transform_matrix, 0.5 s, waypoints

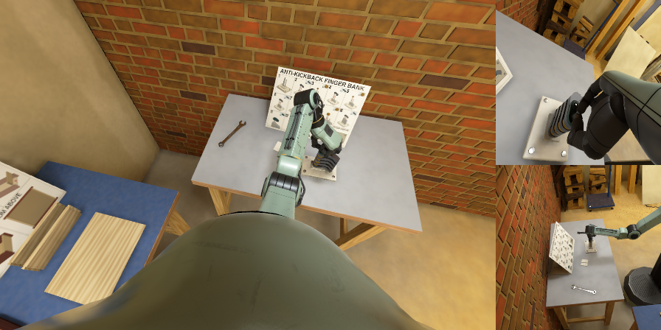R 641 -282 981, 0 0 -100, -48 -88 0, 4, tips 23 40 127, 24 71 131, 8 54 76, -13 51 68. Base. Camera 99 4 1709, 53 3 -85, 5 -100 0
matrix: 0.876 -0.482 -0.001 0.641 -0.482 -0.876 -0.001 -0.282 0.000 0.001 -1.000 0.981; gripper: 0.004; thumb: 0.023 0.040 0.127; index: 0.024 0.071 0.131; middle: 0.008 0.054 0.076; ring: -0.013 0.051 0.068
base: 0.000 0.000 0.000

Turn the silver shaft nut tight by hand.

matrix: 0.994 -0.112 -0.001 0.641 -0.112 -0.994 0.000 -0.283 -0.001 0.000 -1.000 0.979; gripper: 0.010; thumb: 0.023 0.035 0.128; index: 0.024 0.076 0.131; middle: 0.008 0.053 0.077
base: -0.001 0.000 0.000
